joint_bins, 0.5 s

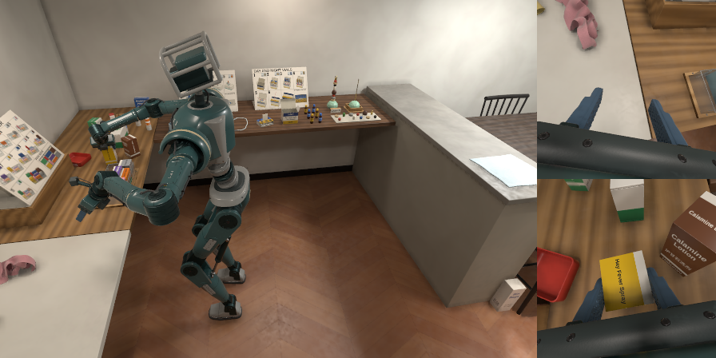R joints 79 19 -94 53 -131 89 109, 644 -280 894, 23 -58 -78, -93 -36 -1, 56. L joints 64 97 -71 135 -118 51 41, 411 349 993, 63 -9 -77, -14 -99 0, 66. Torso joints 401. Base. Camera -283 1212 1776, 2 -81 -58, -100 -3 1

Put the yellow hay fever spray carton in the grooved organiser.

148 158 130 192 130 127 98 106 128 128 128 128 128 128 128 153 128 128 128 128
